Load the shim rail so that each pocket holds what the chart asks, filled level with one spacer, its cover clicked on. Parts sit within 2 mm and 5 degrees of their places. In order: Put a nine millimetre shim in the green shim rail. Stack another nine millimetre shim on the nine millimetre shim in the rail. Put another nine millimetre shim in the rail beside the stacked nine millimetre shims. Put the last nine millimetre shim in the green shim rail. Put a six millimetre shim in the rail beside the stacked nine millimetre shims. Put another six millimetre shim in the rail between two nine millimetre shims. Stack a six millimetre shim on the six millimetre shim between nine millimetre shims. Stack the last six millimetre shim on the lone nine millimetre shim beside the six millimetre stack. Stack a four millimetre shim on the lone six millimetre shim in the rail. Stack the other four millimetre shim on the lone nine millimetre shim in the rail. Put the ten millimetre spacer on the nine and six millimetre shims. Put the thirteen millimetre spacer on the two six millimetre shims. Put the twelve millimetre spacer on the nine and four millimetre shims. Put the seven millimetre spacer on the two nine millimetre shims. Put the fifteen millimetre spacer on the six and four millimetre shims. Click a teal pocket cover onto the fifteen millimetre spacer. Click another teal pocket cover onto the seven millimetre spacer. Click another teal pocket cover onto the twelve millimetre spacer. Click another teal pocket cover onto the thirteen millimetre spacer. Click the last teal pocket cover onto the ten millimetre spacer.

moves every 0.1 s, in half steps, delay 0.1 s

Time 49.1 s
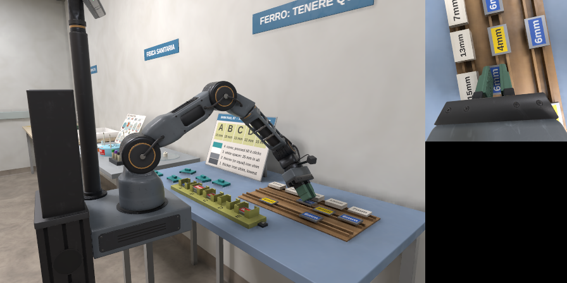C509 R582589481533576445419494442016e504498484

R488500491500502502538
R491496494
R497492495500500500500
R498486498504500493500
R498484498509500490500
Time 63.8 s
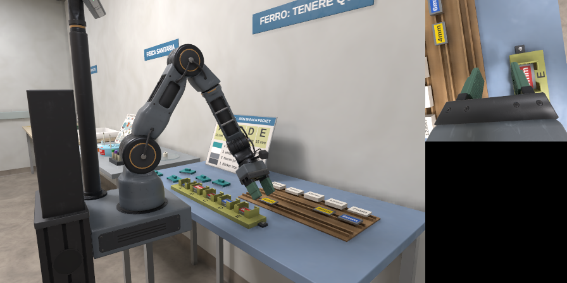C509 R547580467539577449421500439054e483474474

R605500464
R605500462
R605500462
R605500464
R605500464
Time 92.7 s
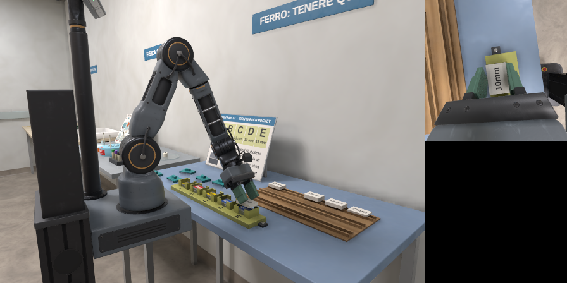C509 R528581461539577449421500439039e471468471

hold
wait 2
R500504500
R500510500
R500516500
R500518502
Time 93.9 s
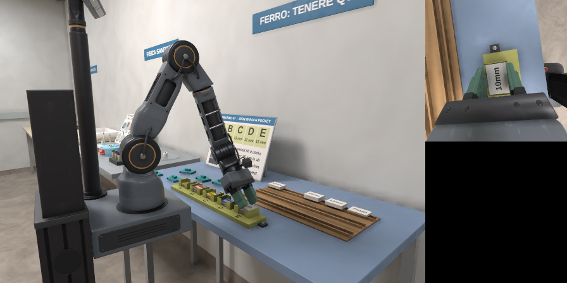C509 R528585461539577449421500439039e475470472

R500502500500500500510
hold
hold
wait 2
R500500500
R502494500
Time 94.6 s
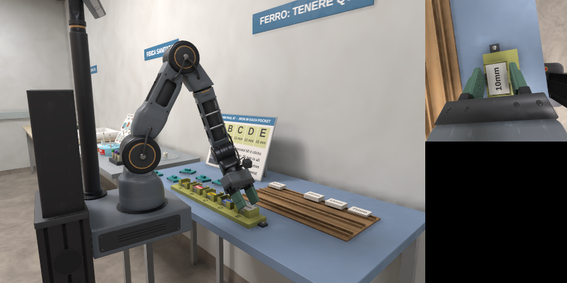C509 R527585461539577449421500439049e476470473

R504482501
R520474503500500500505
R548478507
R577486513
R593494517
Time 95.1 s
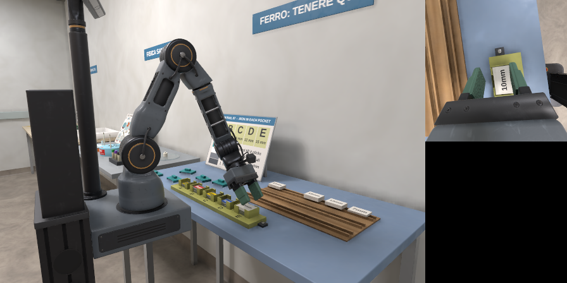C509 R535581462539577449421500439049e476470472

R599498516
R603500517
R605500518
R603500517
R602500519
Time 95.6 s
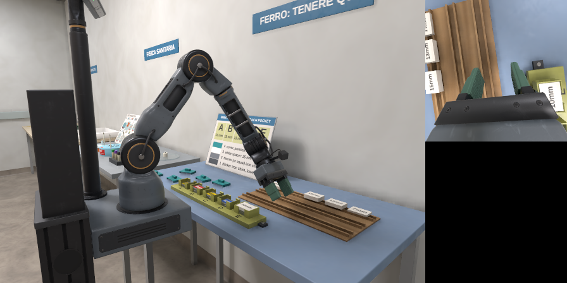C509 R561580466539577449420500439054e491480475

R602500519
R603500517
R605500518
R601502517498500498500
R593504517
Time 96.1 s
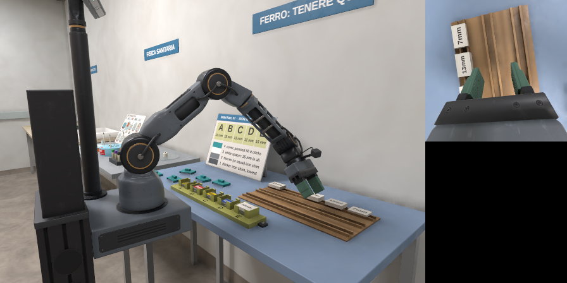C509 R589580471538577449420500439054e505495477

R579508514
R563514510
R543516508
R524516503
R510512502
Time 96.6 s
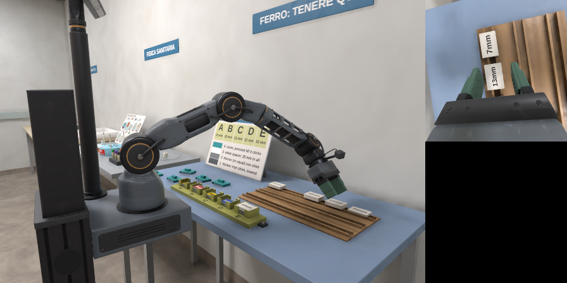C509 R606583474539577449420500439054e513510479

R504506501
hold
hold
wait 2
R500510500
R502520500500500500492
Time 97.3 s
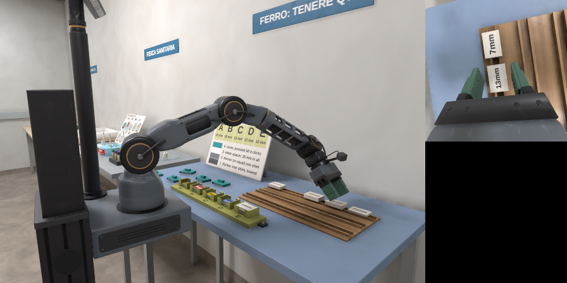C509 R606584475539576449421500439054e513511479

R502522500
R500516500
hold
hold
R500500500500500500482
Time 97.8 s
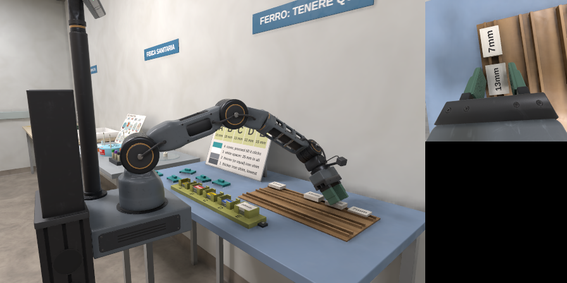C509 R607588475539576449421500439046e514513479

hold
hold
hold
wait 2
R498482500
R489464502
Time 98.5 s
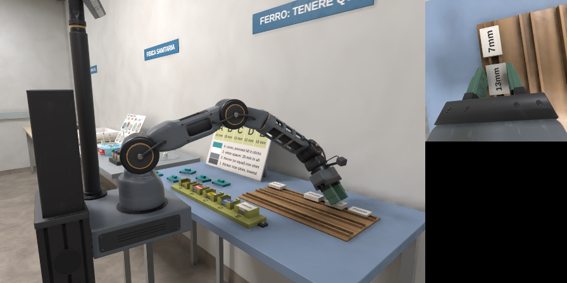C509 R606588475539576449421500439039e514513479

R458452503
R425454503
R399468504
R388486505
R384498504
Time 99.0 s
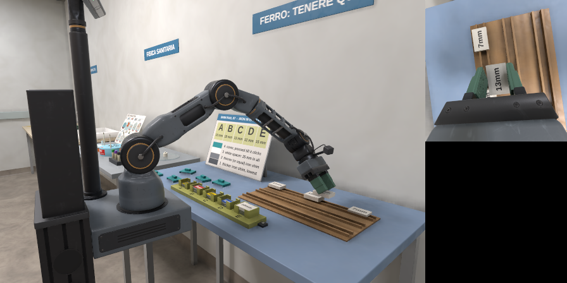C509 R589578475540576449421501439039e501491479

R384500504
R384500504
R384500506
R384500504
R382500504
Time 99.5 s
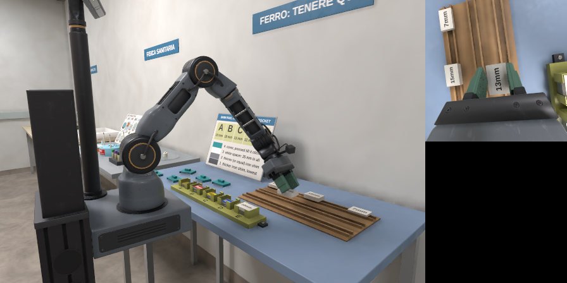C509 R559578477540576449421501439039e485477479

R382500504
R384502504
R388502503
R395502503
R411504504
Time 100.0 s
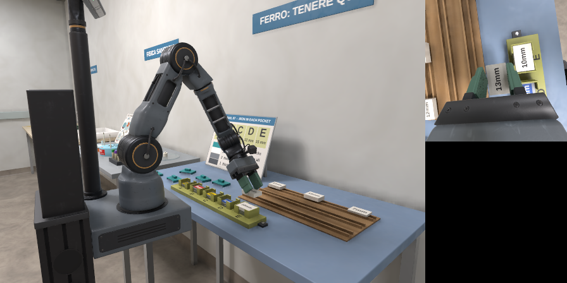C509 R528578477540576449421501439039e469469477

R430506502
R452510501
R473510500502500502500
R489506502
R498502502
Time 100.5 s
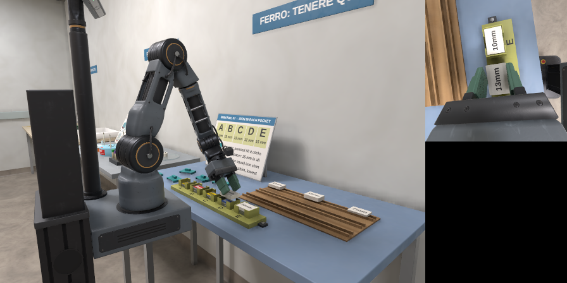C509 R514580478539577449421500439039e465467477

hold
hold
hold
R500506500
R500512500
R500516500
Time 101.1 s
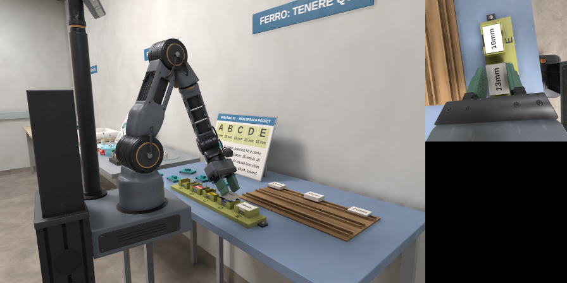C509 R514581478539577449421500439039e466468478

R500518500
R500518500
R500516500
hold
hold
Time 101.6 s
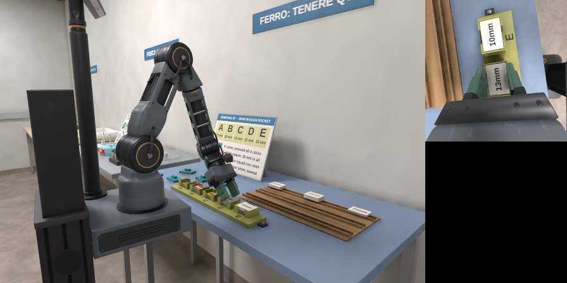C509 R514585478539577449421500439039e469470481

hold
R500502500500500500510
hold
hold
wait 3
R500492500
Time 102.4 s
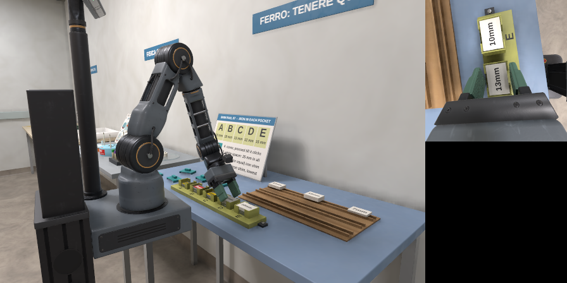C509 R514585478539577449421500439049e469470481

R502480502
R517474514500500500505
R539478534
R560488551
R574494564
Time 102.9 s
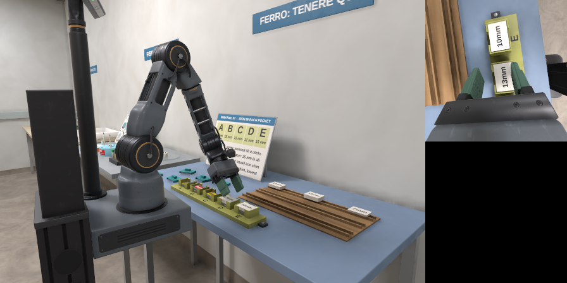C509 R520581483539577449421500439054e469470482

R579498567
R580500570
R580500570
R580500570
R582500570
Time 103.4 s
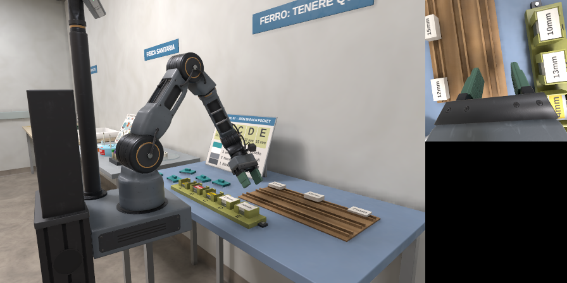C509 R541580501539577449421500439054e481480492

R580502570
R579502567
R574504564
R563508555
R549514544
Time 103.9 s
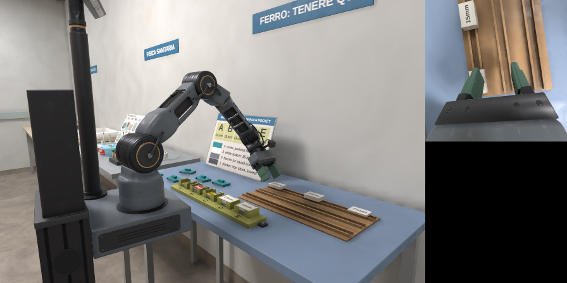C509 R561581519538577449420499439054e491494501

R535518528
R519518515
R509512506
hold
hold
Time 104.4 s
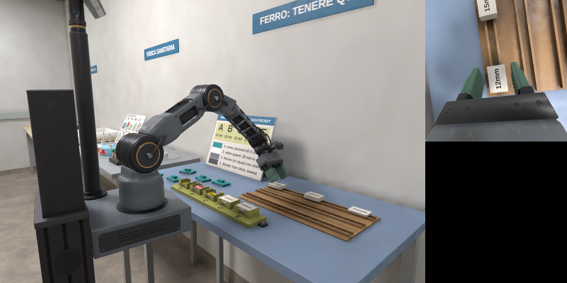C509 R568584525539577449421500439054e495501504

hold
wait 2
R500510500
R500520502498500500492
R500522502
R500514502
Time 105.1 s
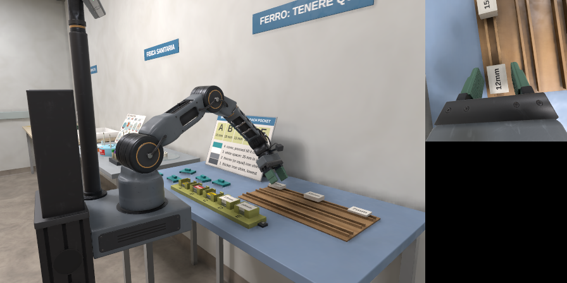C509 R568587525539576449421500439054e495503504

R500506500
R500502500
hold
hold
hold
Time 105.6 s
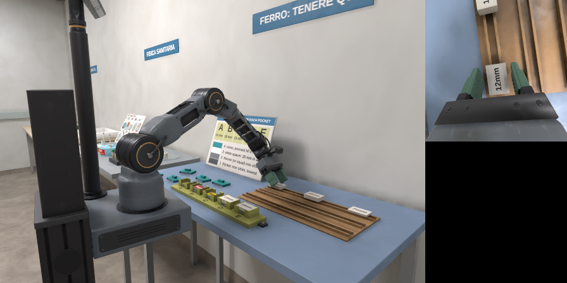C509 R568588525539576449421500439051e495504505

R500500500500500500477
hold
hold
hold
hold
R498484498
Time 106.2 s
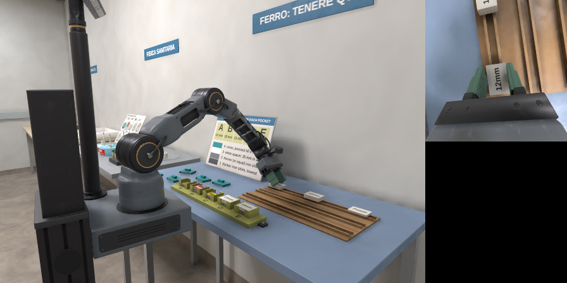C509 R568588525539576449421500439039e495504505

R493468496
R468456487
R440454474
R418466465
R405482460
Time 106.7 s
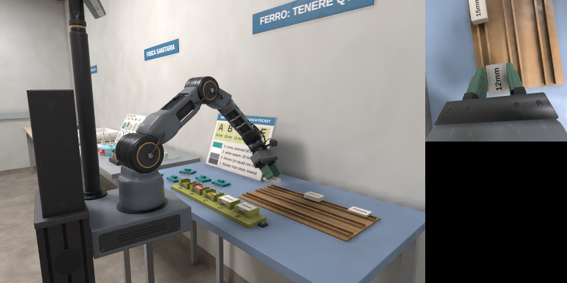C509 R557579520540576449421500439039e487490500

R399494456
R399498456
R400500454
R399500456
R399500456
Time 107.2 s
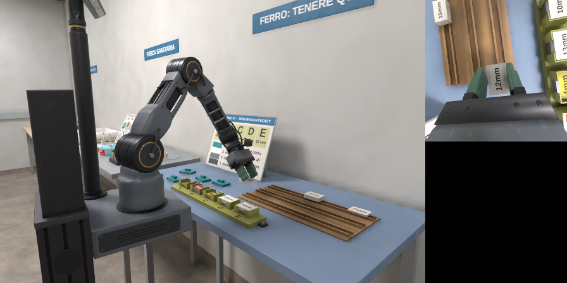C509 R530578508540576449421500439039e473476493

R401500457
R405502458
R412504461
R426504467
R442506474
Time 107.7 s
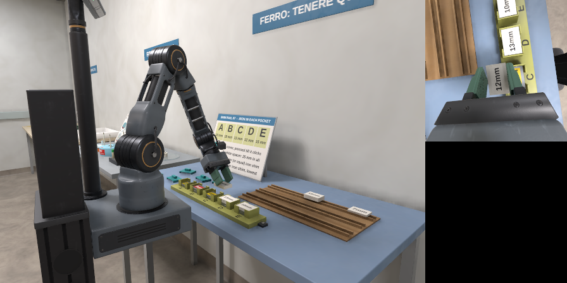C509 R506579498540576449421500439039e462469486

R463508483
R479510491
R491506496
hold
R500500500
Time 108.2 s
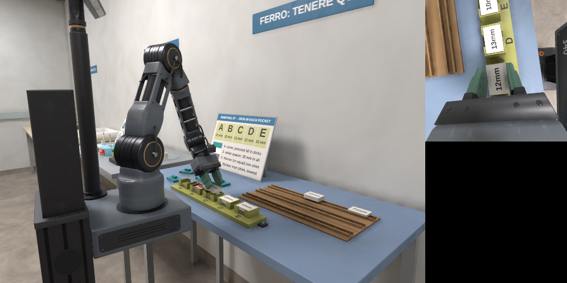C509 R501580495539576449421500439039e460469486

hold
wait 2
R500504500
R500510500
R500516500
R500518500502500500500
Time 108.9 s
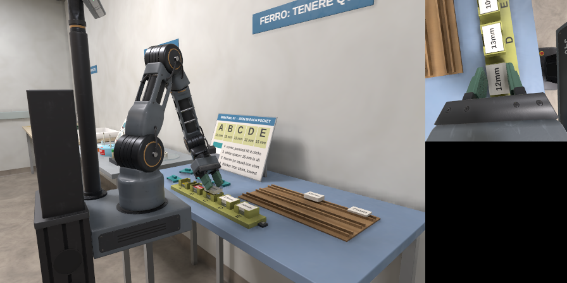C509 R501582495539576448421500439039e461470488

R500518500
R500514500
hold
hold
R500502500500500500510
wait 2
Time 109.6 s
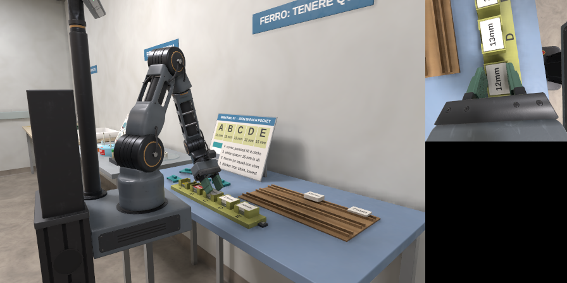C509 R501585495540576449421500439039e462471490

hold
hold
hold
R500496500
R502486498
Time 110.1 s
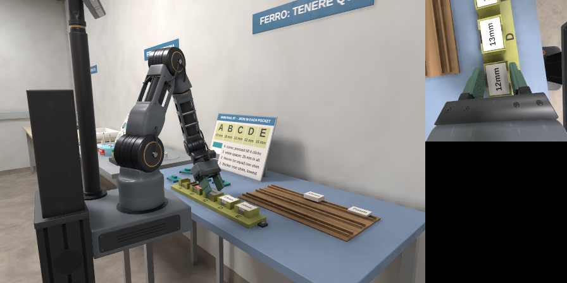C509 R501585496539576449421500439049e462471490

R513476495500500500505
R542476485
R575482478
R595492470
R604496468
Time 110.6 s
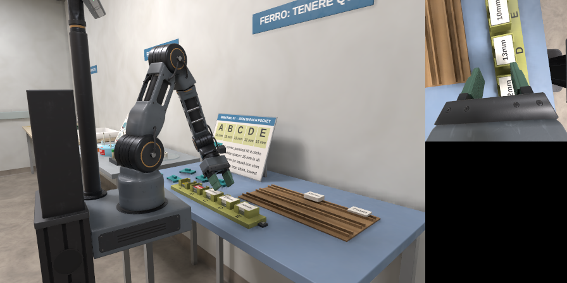C509 R515580491539577449421500439054e466470485

R606498467
R610500468
R608500467
R608500467
R606500467
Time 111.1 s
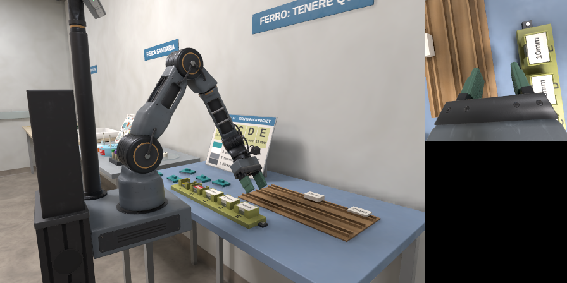C509 R543580482539577449420500439054e480475482

R608500467
R608500467
R608500467
R608500467
R608502467
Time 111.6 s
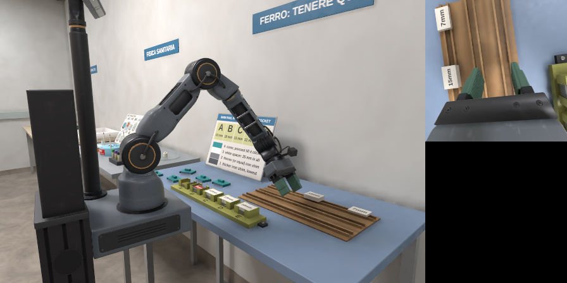C509 R572580474539577449420500439054e495484478

R606502467
R608500467
R608500469
R606502469
R604504468
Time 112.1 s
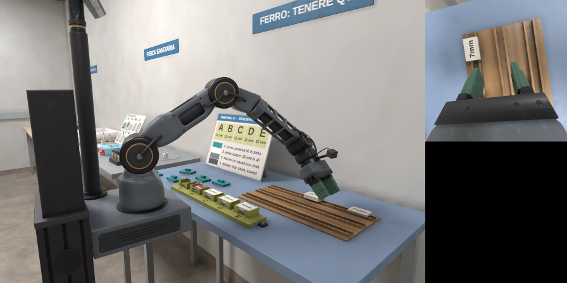C509 R600580465538577449420499439054e509501474

R597508471
R579516477
R559524483
R535524490
R515520497
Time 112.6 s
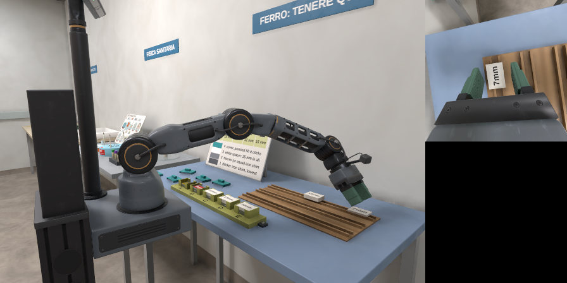C509 R619584459538577449420500439054e519524471

R504510501
hold
hold
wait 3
R500512502
R499522504500500500492
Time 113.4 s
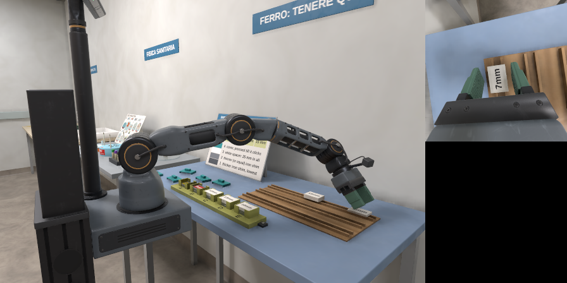C509 R619585459539577449421500439054e519526472

R500522502
R502514500
R500506500
hold
R500500500
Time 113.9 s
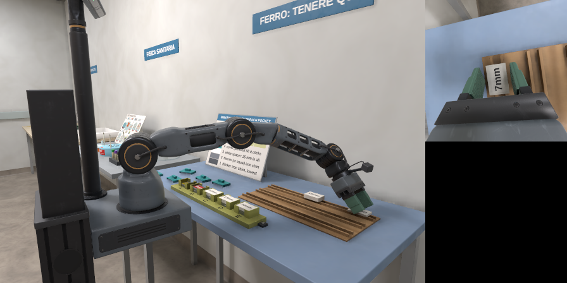C509 R619590460539577449421500439046e520528472

R502500500500500500482
hold
hold
hold
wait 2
R496482501
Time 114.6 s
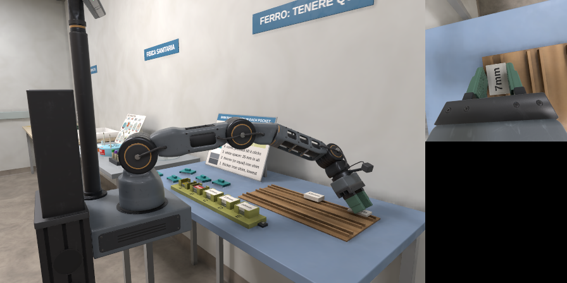C509 R619590460539577449421500439039e520528472

R489464504
R465452517
R434454528
R410466537
R396484540
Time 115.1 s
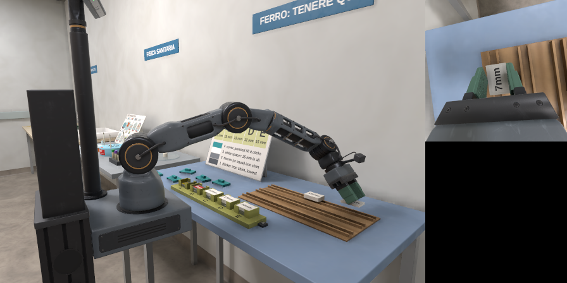C509 R609580464540576449421500439039e512506474

R394498543
R391500545
R392500543
R392500543
R391502545
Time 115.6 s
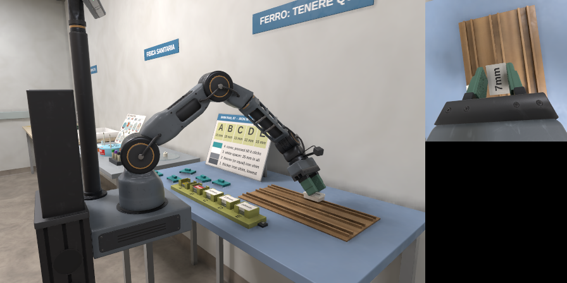C509 R581579475540576449421500439039e497487479

R392502543
R394500543
R392500543
R394500543
R394502543
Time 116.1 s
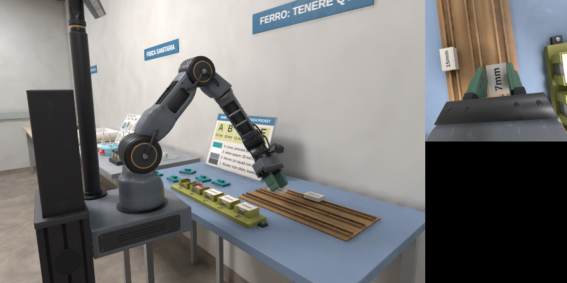C509 R552579487540576449421500439039e483477484

R393502545
R394500543
R394500543
R392500543
R391502545
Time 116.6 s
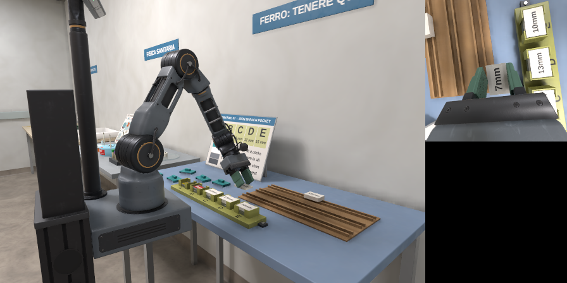C509 R523579498540576449421500439039e469472489

R393502545
R396502544
R400502541
R416504536
R432506528
